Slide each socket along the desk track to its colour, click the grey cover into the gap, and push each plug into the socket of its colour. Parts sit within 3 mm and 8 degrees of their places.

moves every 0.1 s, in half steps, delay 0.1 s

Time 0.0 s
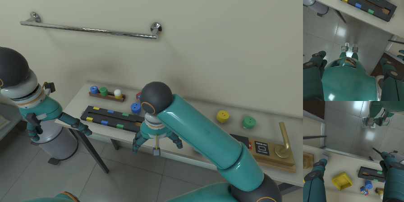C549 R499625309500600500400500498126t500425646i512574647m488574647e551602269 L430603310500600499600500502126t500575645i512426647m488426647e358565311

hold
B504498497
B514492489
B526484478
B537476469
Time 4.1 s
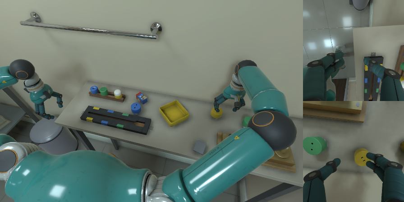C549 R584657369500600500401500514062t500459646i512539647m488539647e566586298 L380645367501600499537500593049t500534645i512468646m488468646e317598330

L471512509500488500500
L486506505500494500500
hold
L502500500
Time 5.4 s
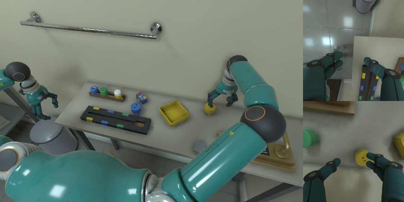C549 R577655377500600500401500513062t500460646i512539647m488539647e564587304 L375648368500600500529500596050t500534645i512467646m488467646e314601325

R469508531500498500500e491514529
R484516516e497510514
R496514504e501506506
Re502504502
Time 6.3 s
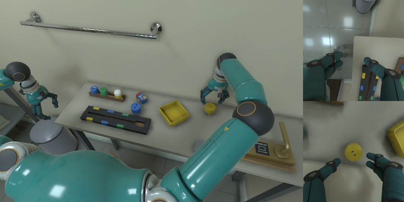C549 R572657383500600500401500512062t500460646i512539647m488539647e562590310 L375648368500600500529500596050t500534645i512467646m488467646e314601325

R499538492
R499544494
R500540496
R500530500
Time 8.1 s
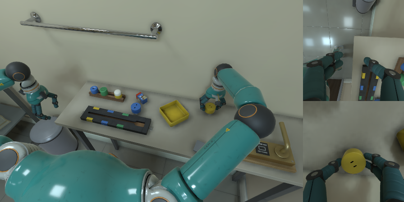C549 R571669382500600500401500512048t500466645i512532646m488532646e564592309 L375648368500600500529500596050t500534645i512467646m488467646e314601325

Rm500493499
hold
hold
R500488500t500511498i500490498m500491498
R500474500t500512497
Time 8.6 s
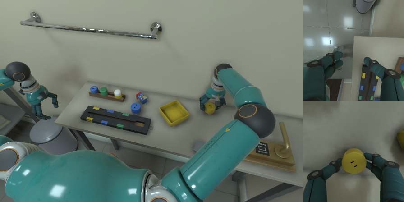C549 R571668381500600500401500511047t500468645i512532647m488531646e563592309 L375648368500600500529500596050t500534645i512467646m488467646e314601325

R498454498m500490498
R493438493i500490498
R480428480500496500500
R464430465498492500500
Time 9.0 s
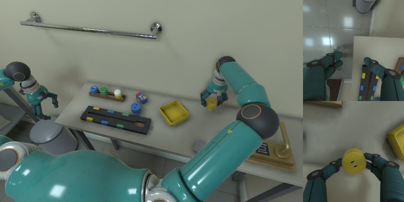C549 R570657380500600501401500511046t500468645i512532646m488531646e563590307 L375648368500600500529500596050t500534645i512467646m488467646e314601325

R451446449498488500500
R441462438500484500500
R437472434500484500500
R435476436498484500500
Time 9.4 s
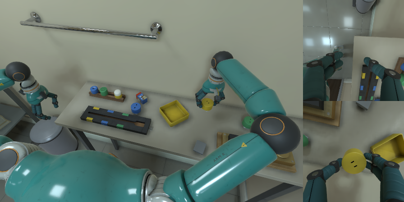C549 R559647369501600501400501501046t500468645i512532646m488531646e567586296 L375648368500600500529500596050t500534645i512467646m488467646e314601325

R442480444498486500500
R453482451498488502500
R466488463498492502500
R478492478498494500500
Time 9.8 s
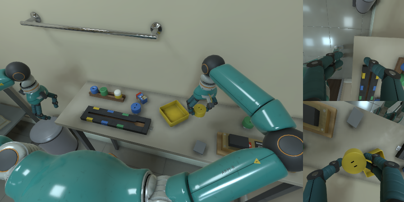C549 R547642357500600501400500491046t500468645i512532646m488531646e571588287 L375648368500600500529500596050t500534645i512467646m488467646e314601325

R489496491
hold
R500500500
hold
R498500498
R493502495504498502500
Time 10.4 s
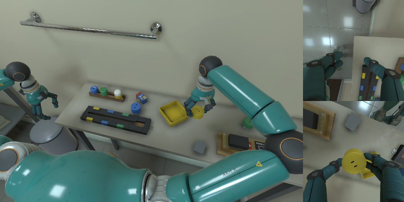C549 R545642355500600500401500489046t500468645i512532646m488531646e571588286 L375648368500600500529500596050t500534645i512467646m488467646e314601325

R487506491510494501500
R478512484516490500500
R469518477520486502500
R461522470526482503500
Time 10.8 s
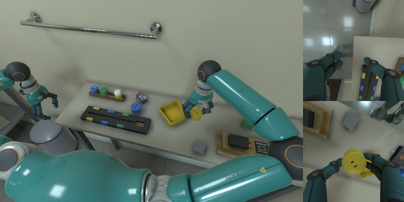C549 R542643353500600507401501485046t500468645i512532646m488531646e574591283 L375648368500600500529500596050t500534645i512467646m488467646e314601325

R457524468528480503500
R461524470526480501500
R465520475522482502500
R474514483516488502500
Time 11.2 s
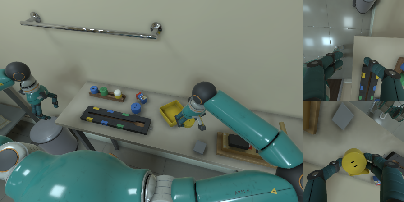C549 R532649347496596529405505470046t500468645i512532646m488531646e581606272 L375648368500600500529500596050t500534645i512467646m488467646e314601325

R485510488510492501500
hold
R498500498
R498500500500500500500
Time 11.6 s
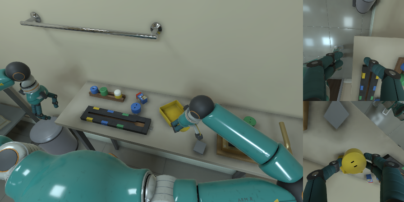C549 R529650345493593535406506465046t500468645i512532646m488531646e582609270 L375648368500600500529500596050t500534645i512467646m488467646e314601325

hold
hold
hold
R502500500e504514504
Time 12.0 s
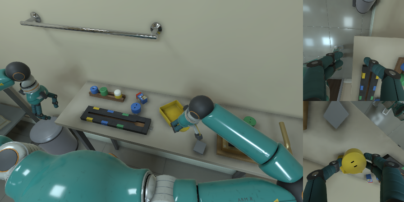C549 R528650345493593535406506465046t500468645i512532646m488531646e582609270 L375648368500600500529500596050t500534645i512467646m488467646e314601325

Re505520510
Re507522509
R500498500e505520512
Re507526513
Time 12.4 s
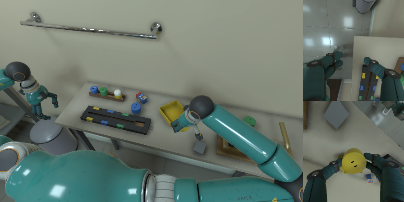C549 R528650345493593535406506465046t500468645i512532646m488531646e583612272 L375648368500600500529500596050t500534645i512467646m488467646e314601325

Re506528517
R502500500e506532517
Re506540521
Re507546527
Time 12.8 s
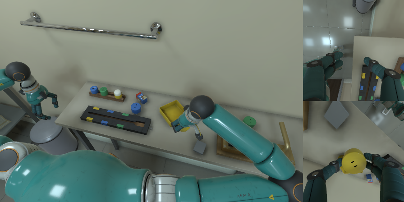C549 R529650345493593535407506465046t500468645i512532646m488531646e584621277 L375648368500600500529500596050t500534645i512467646m488467646e314601325

Re501548534
Re500554538
R500500500e498558540
R500502498e494552539
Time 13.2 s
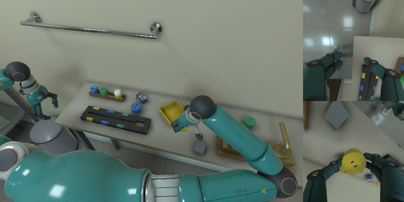C549 R528650345493593535407506465046t500468645i512532646m488531646e584633285 L375648368500600500529500596050t500534645i512467646m488467646e314601325

Re494528525
hold
hold
R488502505498498500500e502474498
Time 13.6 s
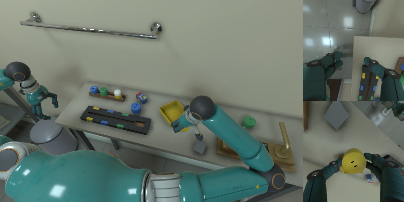C549 R528650345493593535407506465046t500468645i512532646m488531646e583637288 L375648368500600500529500596050t500534645i512467646m488467646e314601325

R473504511496496498500t500510498m500491498e501450508
R457504516492492497500e497444532
R446506522490488497500t500509499i500491499m500492499e488452560
R436508527488486497500
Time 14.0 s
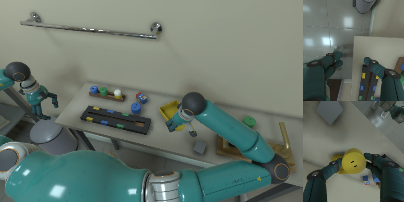C549 R522651347493595530408506460046t500468645i512532646m488531646e583628291 L375648368500600500529500596050t500534645i512467646m488467646e314601325

R427510530486486497500i500492499m500493499e460498619 L500500500
R417512533483482496500e450494622
R411512535483480494500e439478615
R407512538483480494500i500493498e430466606
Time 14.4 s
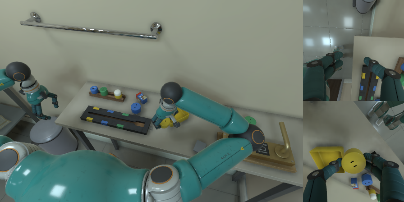C549 R505654354494598518414504448047t500467646i512531647m488531647e575625315 L375648368500600500529500596050t500534645i512467646m488467646e314601325

R405512538483480496500e425460592
R411512535483482496500e424464580
R425512530485484495500e430480565
R442516520488486497500e444486546
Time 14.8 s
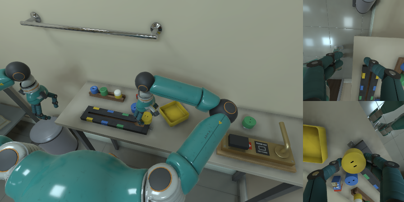C549 R485657361497600504423501437047t500467646i512531646m488531646e559617336 L375648368500600500529500596050t500534645i512467646m488467646e314601325

R465518512492490499500e468486523
R486520505496494498500
R496510502
hold
